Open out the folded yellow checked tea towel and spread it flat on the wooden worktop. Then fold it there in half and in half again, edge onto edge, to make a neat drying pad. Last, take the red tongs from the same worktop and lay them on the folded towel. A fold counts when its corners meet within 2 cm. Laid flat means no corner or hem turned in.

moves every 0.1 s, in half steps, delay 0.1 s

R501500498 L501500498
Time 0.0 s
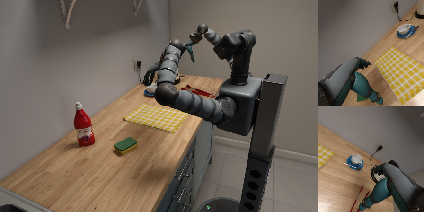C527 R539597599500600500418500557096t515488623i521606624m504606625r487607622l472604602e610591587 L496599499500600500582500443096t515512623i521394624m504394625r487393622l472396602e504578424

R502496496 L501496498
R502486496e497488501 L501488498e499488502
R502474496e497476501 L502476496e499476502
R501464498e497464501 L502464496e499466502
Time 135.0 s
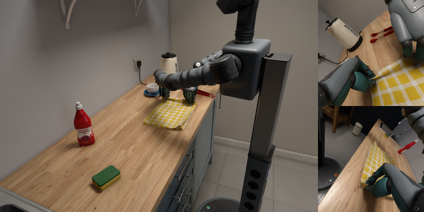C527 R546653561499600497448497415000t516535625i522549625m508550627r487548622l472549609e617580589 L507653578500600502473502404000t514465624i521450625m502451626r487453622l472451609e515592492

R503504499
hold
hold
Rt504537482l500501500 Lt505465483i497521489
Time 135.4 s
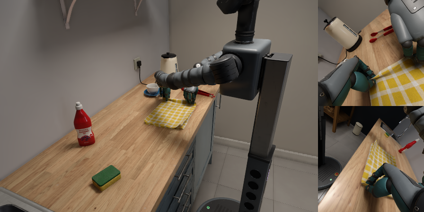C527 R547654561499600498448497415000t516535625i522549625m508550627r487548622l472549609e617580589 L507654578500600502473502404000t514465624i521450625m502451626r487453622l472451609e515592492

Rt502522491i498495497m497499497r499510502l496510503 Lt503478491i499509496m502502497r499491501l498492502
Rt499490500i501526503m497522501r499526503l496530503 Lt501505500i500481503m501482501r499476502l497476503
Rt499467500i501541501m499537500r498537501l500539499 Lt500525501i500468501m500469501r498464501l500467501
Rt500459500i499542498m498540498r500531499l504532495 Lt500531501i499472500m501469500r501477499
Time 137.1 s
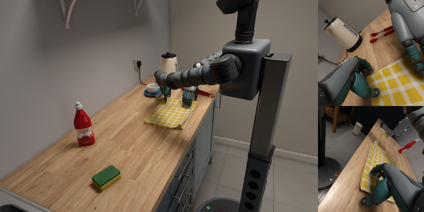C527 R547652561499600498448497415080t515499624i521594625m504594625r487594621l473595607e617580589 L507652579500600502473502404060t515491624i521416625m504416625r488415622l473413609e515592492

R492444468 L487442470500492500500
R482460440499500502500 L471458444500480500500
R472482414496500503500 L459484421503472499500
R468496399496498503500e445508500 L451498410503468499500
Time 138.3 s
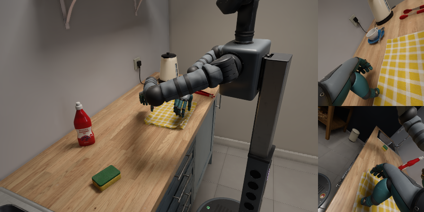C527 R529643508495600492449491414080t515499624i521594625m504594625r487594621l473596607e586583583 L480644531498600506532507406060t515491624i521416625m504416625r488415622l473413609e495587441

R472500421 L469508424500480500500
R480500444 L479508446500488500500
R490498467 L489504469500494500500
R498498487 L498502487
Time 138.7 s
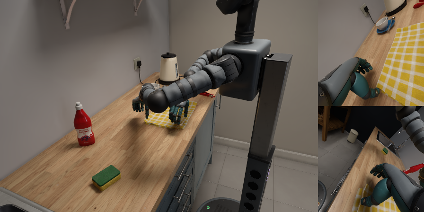C527 R523643492495600492449490415080t515499624i521594625m504594625r487594621l473596607e571587573 L473646516497600507545508411060t515491624i521416625m504416625r488415622l473413609e497586426

hold
hold
hold
R504510500 L502506501500498500500
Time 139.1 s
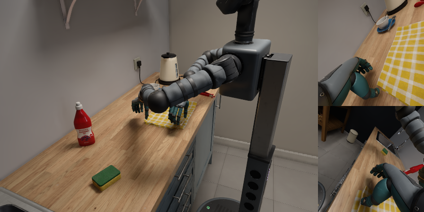C527 R523643492495600492448490415080t515499624i521594625m504594625r487594621l473596607e571587573 L473646515497600507545508411060t515491624i521416625m504416625r488415622l473413609e497586426

R506522501 L501514503
R507536504 L500522504
R506542506497498501500 L500528504497500501500
R506538506 L502528505
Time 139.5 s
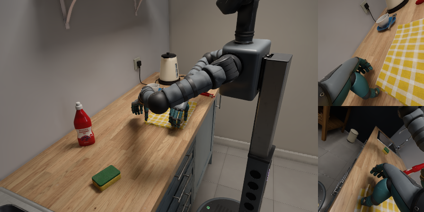C527 R523649492495599491449490415080t515499624i521594625m504594625r487594621l473596607e572590572 L472650516497600507546507411060t515491624i521416625m504416625r488415622l473413609e498587427

R505530503 L503524504
R503522499 L504522502
R501516498 L504518500
R502508501
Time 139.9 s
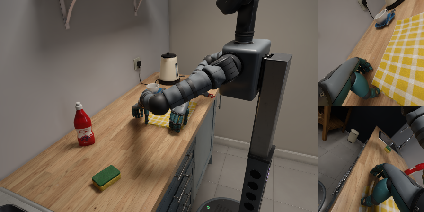C527 R523655493494599490449489415080t515499624i521594625m504594625r487594621l473596607e573593572 L472656516497600506545507411060t515491624i521416625m504416625r488415622l473413609e498590429

L502502501
L498500504
L495500504
L494500506
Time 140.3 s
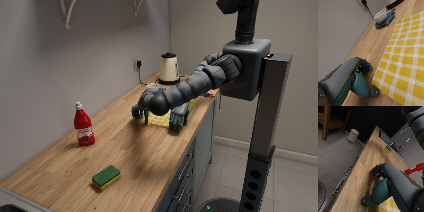C527 R523656493494599491449489414080t515499624i521594625m504594625r487594621l473596607e573594571 L471656517497600506546507411060t515491624i521416625m504416625r488415622l473413609e498590429

L494500506
Le495494509
Lt500499501
hold
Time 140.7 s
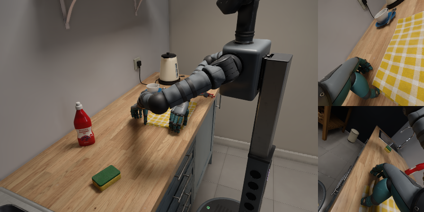C527 R523656493495599491449489414080t515499624i521594625m504594625r487594621l473596607e573594571 L470656518497600506546506411061t515492624i521416625m504416625r488415622l473413609e497590431

hold
R504490500t500503500i500497500m500497500r500496500l500498501 L503500499t500498500
R506474501t500509500i500491500m500492500r500491500l500493502
R507456499t500512500i500488500m500488500r500487500l500489502
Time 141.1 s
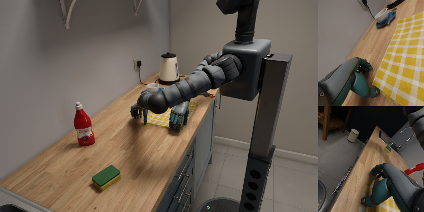C527 R523654493495599491449489414077t515501624i521592625m504593625r487592621l473594607e573593571 L470656518497600506546506411060t515491625i521416625m504416625r488415622l473413609e497589431

R506450501t500512500i500488500m500488500r500487500l500490501
R501458512503500499500t500511500i500488500m500488500r500488500l500489500
R496474525506498497500t500510500i500489500m500488500r500494500l500489500 Lt499499500
R492490532507496495500t500509500i500495500m500495500r500495500l500494500
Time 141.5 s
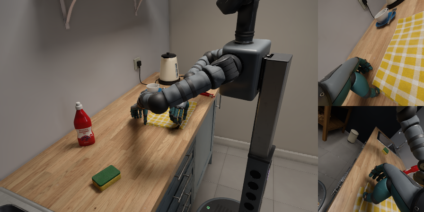C527 R523645495495600492449491414047t515515624i521577625m504577625r487576621l473580609e573588574 L470656517497600506546507411060t515490625i521416625m504416625r488415622l473413609e497589431

R493502535507496495500t500502500i500496500m500496500r500496500l500496500
R496514528506498497500t500503500
R502522517t500504499i500496499m500497499e498498499
R509524505503500499500t500501500i500499500m500499500e499504497 Lt499499499
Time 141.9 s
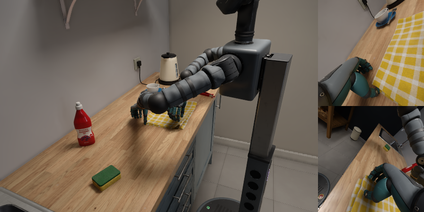C527 R521647501498600497451496413036t515521624i521571625m504572625r487572621l473574609e573585575 L470656517497600506546506411060t515491625i521416625m504416625r488415622l473413609e497589431

R513524498t499500500i500501500
R517524493t500499500
R517522493
R516520495
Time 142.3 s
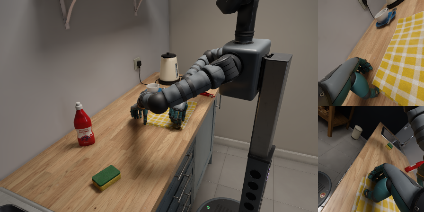C527 R524652501499600498451498413034t515522624i521571625m504571625r487572621l473574609e573587575 L470656517497600506546507411059t515490624i521416625m504416625r488415622l473413609e497589431

R514518496
R511518497 Lt500500501
R509516496 Lt500501501
R508510498
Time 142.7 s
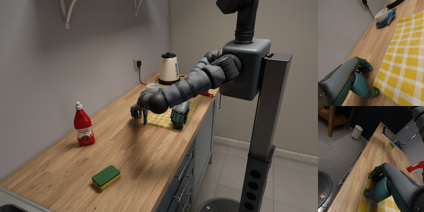C527 R526656500498600498451497413034t515522624i521571625m504571625r487572621l473574609e574590574 L470656518497600506546507411059t514490624i521416625m504416625r488415622l473413609e497589431

R506502501
R506492501 Lt501501500
R507478504
R506456506m500501500
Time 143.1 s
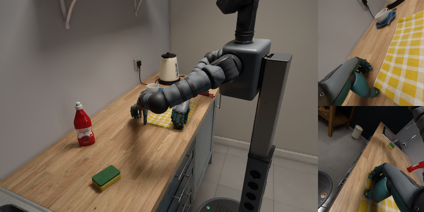C527 R526655500499600498451497413034t515522624i521571625m504571625r487572621l473574609e574590574 L470656518497600506546507411060t515490625i521416625m504416625r488415622l473413609e497589431

R507440508
R505448507
R505466503
R504482502m500499500
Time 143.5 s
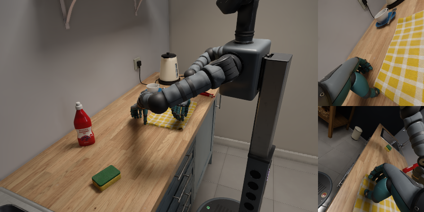C527 R527645502498600498451497413035t515522624i521571625m504572625r487572621l473574609e575584577 L470656518497600506545507411060t515491625i521416625m504416625r488415622l473413609e497589431

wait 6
R503500499
hold
Lt501501499
hold
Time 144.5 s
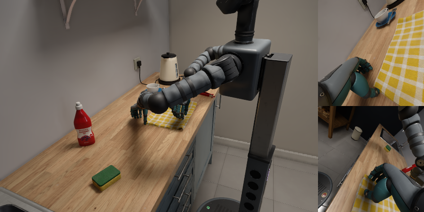C527 R527643502499600498451497413034t515522624i521571625m504571625r487572621l473574609e575583577 L470656517497600506546506411060t515491624i521416625m504416625r488415622l473413609e497589431

hold
L502492496
R504500497 L499484490
R500502491497500501500 L496476482500498500500t500500501
R498504483496498503500 L502474476501494498500
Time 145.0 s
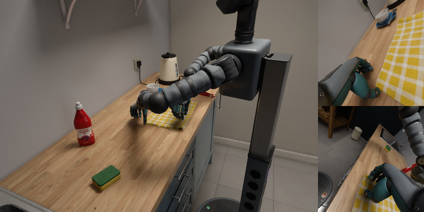C527 R527643501499600497451497413034t515522624i521571625m504571625r487572621l473574609e575583577 L469654516497600506546507411061t516491624i521416625m504416625r488415622l473413609e497588430

R494504478495498504500 L512478482500484496500
R493504476495500504500e486506488 L523482487499472493500
R494506474494500503500 L531482494499466493500
R494506474494500503500 L534482496501462494500t499499500
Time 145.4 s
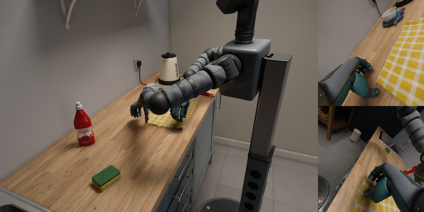C527 R524645496496600494452493413034t515522624i521571625m504571625r487572621l473574609e573585575 L472650512500600506559505419061t516491625i521416625m504416625r488415622l473413609e498587425

R494506474494500503500 L536484497500462491500
R493506476495500504500 L538484498500464491500
R493506476495500504500 L538490502500466491500
R494506474494500503500 L535496507500468491500
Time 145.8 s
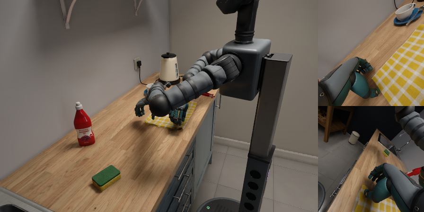C527 R522646490494599490452488413034t515522624i521571625m504571625r487572621l473574609e571588572 L479646511504600507579501439060t515491625i521416625m504416625r488415622l473413609e499589425

R495510477 L534504514499470493500
R498516483496500503500 L531512514499472493500
R503520490 L519522510500484496500
R506524497 L506528506
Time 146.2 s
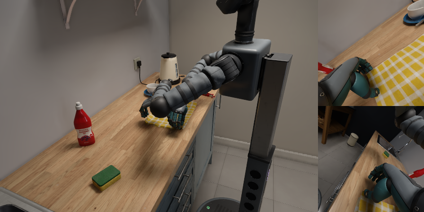C527 R520649486493599486452484414034t515522624i521571625m504571625r487572621l473574609e569592569 L486648514508599508590496457060t515491625i521416625m504416625r488415622l473413609e499594431

R507524499 L499528502
R507524499 L497526501e500504509
R508520498 L496522503
R508516498 L495518504
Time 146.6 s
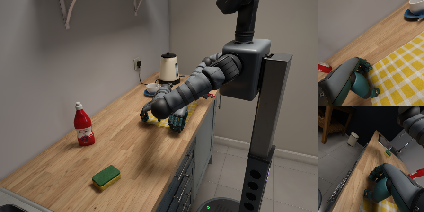C527 R521655485492599486452484413034t515522624i521571625m504571625r487572621l473574609e570596568 L485655515508599508591496458060t515491625i521416625m504416625r488415622l473413609e500596433

R507510499
L503504499
Lm500498501
Rt501500501
hold
